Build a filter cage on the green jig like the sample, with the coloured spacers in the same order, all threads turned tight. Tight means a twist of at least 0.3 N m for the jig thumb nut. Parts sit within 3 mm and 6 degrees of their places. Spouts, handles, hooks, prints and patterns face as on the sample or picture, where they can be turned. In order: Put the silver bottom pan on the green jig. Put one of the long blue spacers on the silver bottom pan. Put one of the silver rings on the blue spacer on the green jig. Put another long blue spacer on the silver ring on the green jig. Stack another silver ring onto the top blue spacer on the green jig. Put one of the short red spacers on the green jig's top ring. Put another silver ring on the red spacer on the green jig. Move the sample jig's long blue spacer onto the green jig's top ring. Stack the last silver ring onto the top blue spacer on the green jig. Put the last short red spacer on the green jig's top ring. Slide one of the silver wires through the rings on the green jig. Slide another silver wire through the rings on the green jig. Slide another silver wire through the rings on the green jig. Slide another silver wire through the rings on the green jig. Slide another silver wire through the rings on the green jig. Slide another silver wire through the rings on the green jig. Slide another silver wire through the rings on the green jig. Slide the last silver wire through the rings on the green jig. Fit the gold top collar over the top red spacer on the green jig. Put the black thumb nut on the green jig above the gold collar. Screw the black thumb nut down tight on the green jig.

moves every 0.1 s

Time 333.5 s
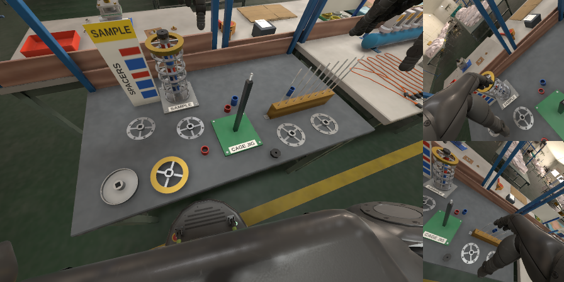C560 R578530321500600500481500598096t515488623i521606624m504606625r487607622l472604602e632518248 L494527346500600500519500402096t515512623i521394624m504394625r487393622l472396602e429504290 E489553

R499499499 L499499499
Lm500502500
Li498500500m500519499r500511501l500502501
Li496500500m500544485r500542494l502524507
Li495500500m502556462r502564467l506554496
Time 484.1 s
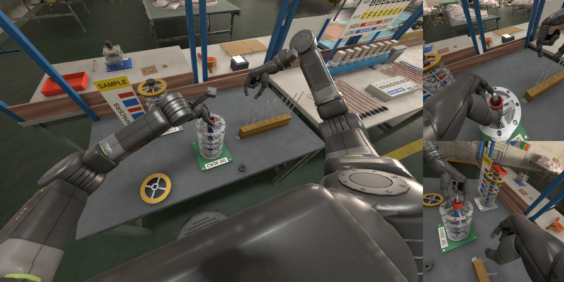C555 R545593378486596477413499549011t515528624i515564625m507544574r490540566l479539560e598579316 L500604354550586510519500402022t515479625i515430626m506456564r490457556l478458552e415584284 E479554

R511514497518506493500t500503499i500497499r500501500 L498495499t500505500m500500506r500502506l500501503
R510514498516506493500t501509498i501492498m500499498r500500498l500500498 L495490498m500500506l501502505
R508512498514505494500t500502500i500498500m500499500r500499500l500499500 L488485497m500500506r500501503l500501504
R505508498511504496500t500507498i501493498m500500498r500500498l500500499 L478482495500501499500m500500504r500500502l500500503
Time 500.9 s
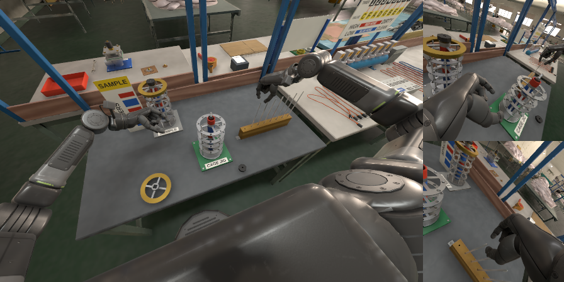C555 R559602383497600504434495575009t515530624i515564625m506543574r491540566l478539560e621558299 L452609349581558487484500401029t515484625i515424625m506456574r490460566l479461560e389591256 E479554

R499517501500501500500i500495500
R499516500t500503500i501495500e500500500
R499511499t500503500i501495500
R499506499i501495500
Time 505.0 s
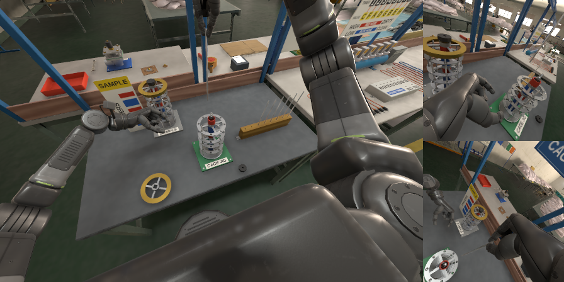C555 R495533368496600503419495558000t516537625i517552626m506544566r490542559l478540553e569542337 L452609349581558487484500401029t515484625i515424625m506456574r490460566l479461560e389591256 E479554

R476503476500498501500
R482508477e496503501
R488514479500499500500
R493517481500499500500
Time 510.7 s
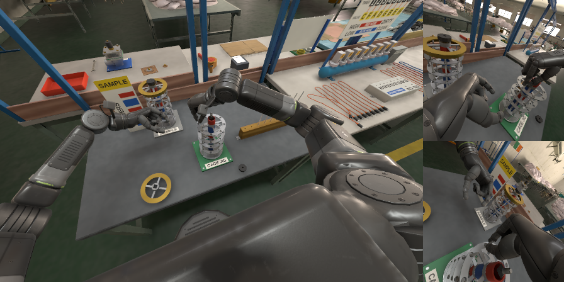C555 R487605354495600503417494556000t516536625i517552626m506544566r490542559l478540553e584580325 L452609349581558487484500401029t515484625i515424625m506456574r490460566l479461560e389591256 E479554

R500497499t500498500i500502501
Ri499503501
R500497499t500498500i499505501
R500496499t500493499i498514499m500500503r500500502l500500502
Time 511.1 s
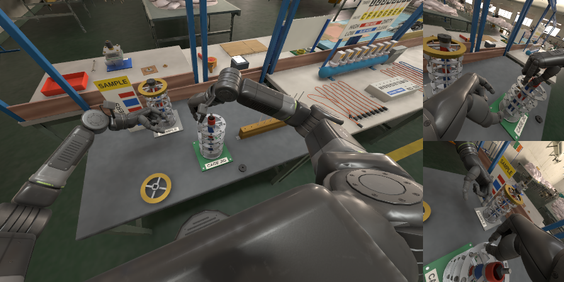C555 R487604354495600503417494556001t516533625i516555626m506544566r490542559l478540553e584580325 L452609349581558487484500401029t515484625i515424625m506456574r490460566l479461560e389591256 E479554

R500493499t499492500i498514500m500499505r500498503
R500483499t499495500i499509499m500500506r500498504e499490505
R500472499t500499500m500499504r500498503l500500502
R503461500t500501500m500500502r500500502
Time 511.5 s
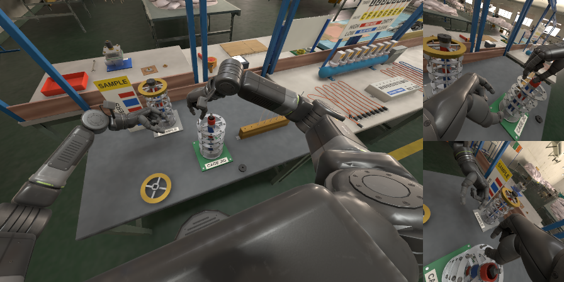C555 R487597355495600503417494556012t515527625i515566626m506543573r490540563l478540556e583577327 L452609349581558487484500401029t515484625i515424625m506456574r490460566l479461560e389591256 E479554

R508457501500499500500m500500502r500500502l500500502
R519462506500498500500r500500502
R531472511500497500500r500500502l500500502
R544484516500496500500
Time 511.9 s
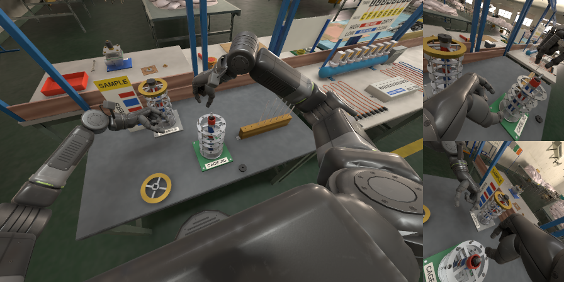C555 R496584358495600503416494553011t515528625i515566626m507544574r490540565l478540558e587570327 L452609349581558487484500401029t515484625i515424625m506456574r490460566l479461560e389591256 E479554

R552492519500495500500l501499502
R556498521500495500500
R557499521500495500500
R557499521500495499500
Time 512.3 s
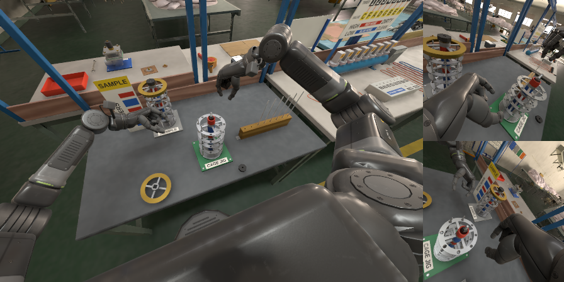C555 R517583366495600503412494548011t515528625i515566626m507544574r490540566l479539560e601566319 L452608349581558487485500401029t515484625i515424625m506456574r490460566l479461560e389591256 E479554

R556499521500495499500
R557499521500495499500
R557499521500495500500
R557499520500494500500
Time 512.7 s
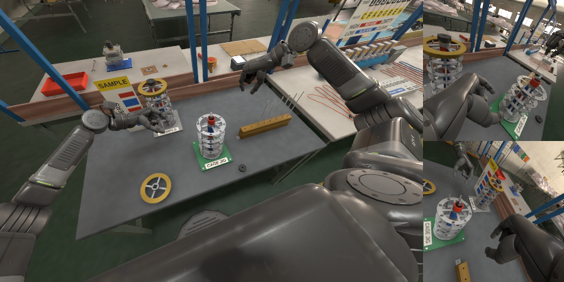C555 R540583375495600502409494541011t515528625i515566626m507544574r490540566l479539560e611563311 L452609349581558487485500401029t515484625i515424625m506456574r490460566l479461560e389591256 E479554

R556499520500494500500
R555500520500495499500e506493495
R553502520500495499500e503494497
R545510516500496499500
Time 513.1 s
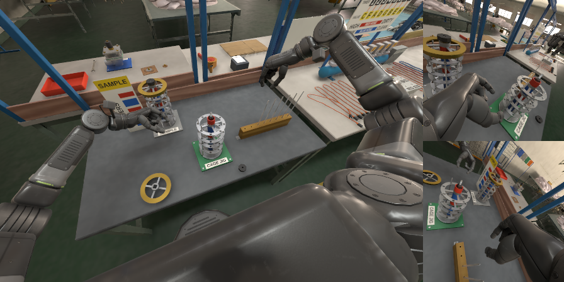C555 R562584383495600502406495535011t515528625i515566626m507544574r490540566l479539560e614560308 L452608349581558487484500401029t515484625i515424625m506456574r490460566l479461560e389591256 E479554

R535520512500496500500
R522530507
R511534504
R503529500
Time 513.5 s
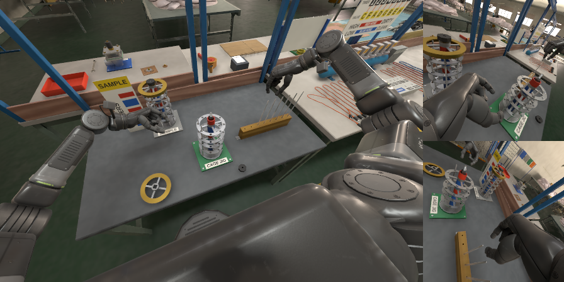C555 R570596386494600501406494532011t515528625i515566626m507544574r490540566l479539560e613562308 L452609349581558487485500401029t515484625i515424625m506456574r490460566l479461560e389591256 E479554

R500519499501500499500
R499508498
R499502499
hold
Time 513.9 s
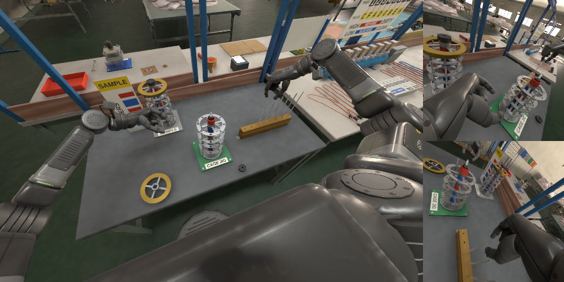C555 R570600386495600502405495532011t515528625i515566626m507544574r490540566l479539560e614564307 L452609349581558487484500401029t515484625i515424625m506456574r490460566l479461560e389591256 E479554

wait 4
R499498498
hold
hold
R499498499
hold
hold
R497506499t500506500i501493500
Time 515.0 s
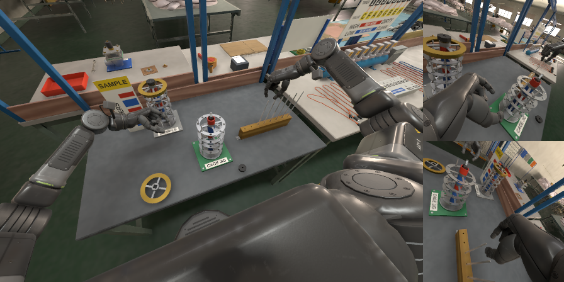C555 R569600386495600502405495532011t515528625i515566626m507544574r490540566l479539560e614564307 L452609349581558487484500401029t515484625i515424625m506456574r490460566l479461560e389591256 E479554

R496513500
R496517499t500506500i501493500
R498515499t500506500i501493500
R499511499500500500500t499505500i500493500
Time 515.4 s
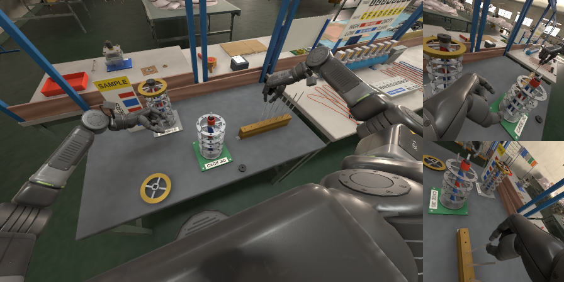C555 R568606386495600502405495532001t515535625i516558626m506544574r490540566l479539560e613566307 L452609349581558487484500401029t515484625i515424625m506456574r490460566l479461560e389591256 E479554

R500507499t500505500i501493499
R500503499t500506500
R499501498t501505498i501494498l500500499
Rt501507497i501493497m500500497r500500498l500500497
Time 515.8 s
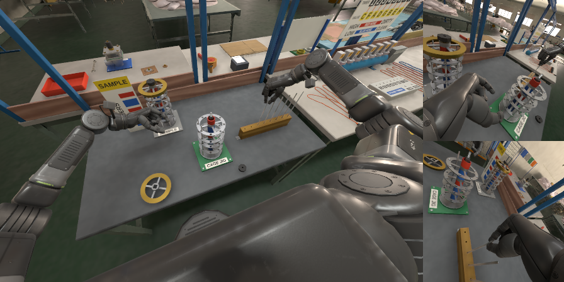C555 R568608387495600502405495532000t515538625i517554626m506544574r490540566l479539559e613566307 L452609349581558487485500401029t515484625i515424625m506456574r490460566l479461560e389591256 E479554

Ri501492497r500500497
R500500499i501493498m500500497
Rm500500497r500500497l501501498
hold
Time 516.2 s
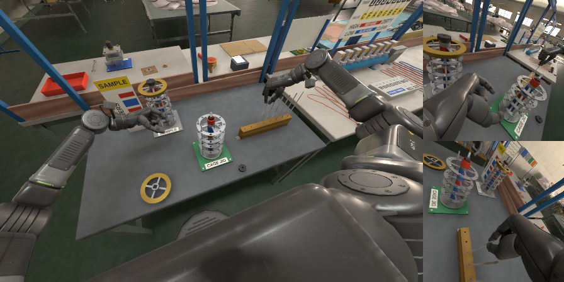C555 R568608387495600502405495532000t515538624i517553626m507544570r490540562l479540556e613566307 L452609349581558487484500401029t515484625i515424625m506456574r490460566l479461560e389591256 E479554

Rm500500497r500501497l500501498
R499498499
R499495499m500500497l500500498
R499491499
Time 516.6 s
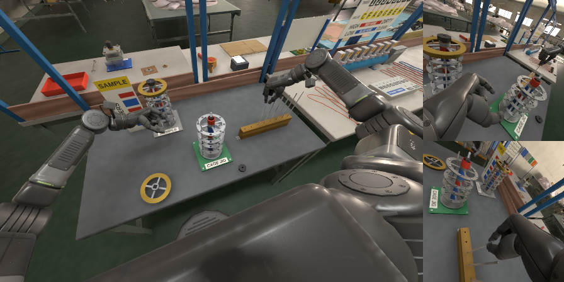C555 R568607387495600501405495532000t515538624i517553626m507544567r490541560l479540554e613566307 L452609349581558487484500401029t515484625i515424625m506456574r490460566l479461560e389591256 E479554

R498485499r499501499
R498478499
R497472499
R497467498
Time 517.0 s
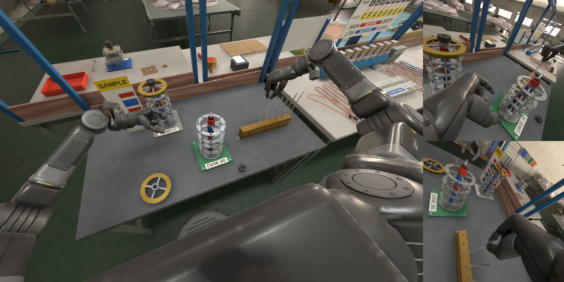C555 R568601387495600502405495532000t515538624i517553626m507544566r490541559l479540553e613565308 L452609349581558487484500401029t515484625i515424625m506456574r490460566l479461560e389591256 E479554

R495463496500499500500
R494459494
R491457491500498500500
R487457487500497500500
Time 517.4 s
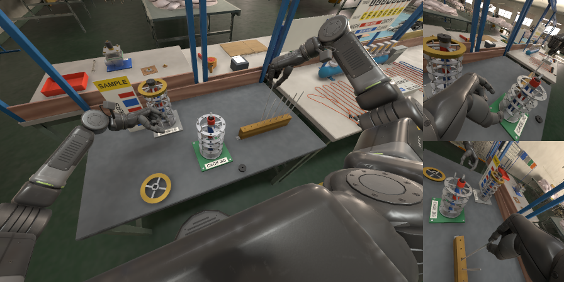C555 R565584384495600502405495530000t515538624i517553626m507544566r490541559l479540553e612561309 L452609349581558487484500401029t515484625i515424625m506456574r490460566l479461560e389591256 E479554

R483458482500495500500
R479460478500494500500e498489505
R475462473500493500500
R472464469500492500500
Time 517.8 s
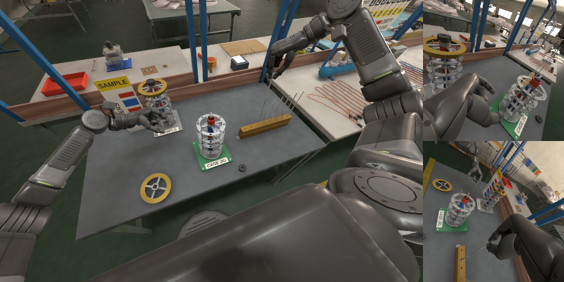C555 R557569376495600501403495522000t515538624i517553626m507544566r490541559l479540553e612557311 L452609349581558487484500401029t515484625i515424625m506456574r490460566l479461560e389591256 E479554

R470465466500491500500
R468466464500490500500
R467468463499490500500
R465469462499490500500
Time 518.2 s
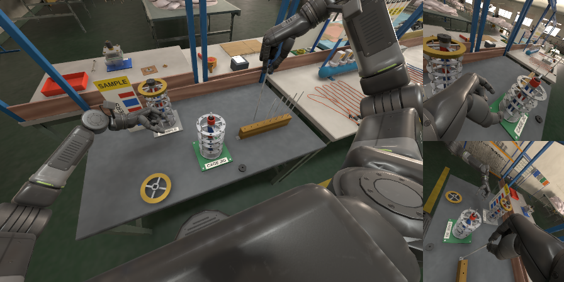C555 R544556362495600501401495509000t515538624i517553626m507544566r490541559l479540553e609555314 L452609349581558487484500401029t515484625i515424625m506456574r490460566l479461560e389591256 E479554

R465470463500491501500
R464472464500491501500
R463475465500491500500
R462478467499491500500e477491519
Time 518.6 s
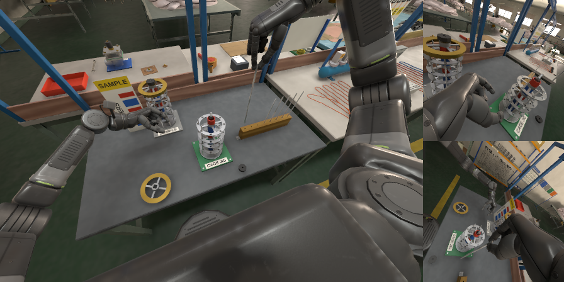C555 R532547351495600500400495499000t515538624i517553626m507544566r490541559l479540553e602553321 L452609349581558487484500401029t515484625i515424625m506456574r490460566l479461560e389591256 E479554

R461482470499491500500e476491518
R461486474500492500500
R461491478500493500500
R463496483500494501500
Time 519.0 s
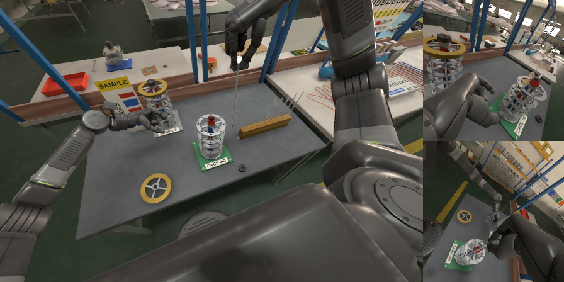C555 R516542340495600499401495487000t515538624i517553626m507544566r490541559l479540553e592551328 L452609349581558487484500401029t515484625i515424625m506456574r490460566l479461560e389591256 E479554

R466501489500495501500
R470505494500496500500
R475508498500497500500
R480510501
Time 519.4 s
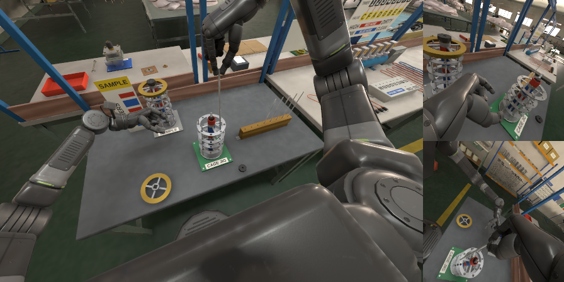C555 R504544338495600499402495481000t515538624i517553626m507544566r490541559l479540553e583551332 L452609349581558487484500401029t515484625i515424625m506456574r490460566l479461560e389591256 E479554

R485511503500499501500
R490512503
R494511503
R497509502
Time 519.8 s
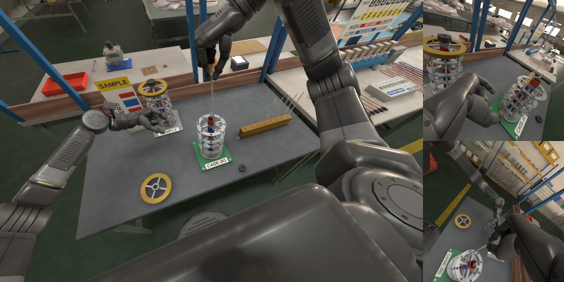C555 R500549340495600499402495481000t515538624i517553626m507544566r490541559l479540553e581554333 L452609349581558487484500401029t515484625i515424625m506456574r490460566l479461560e389591256 E479554

R498505501
R500503500
R500502499
hold
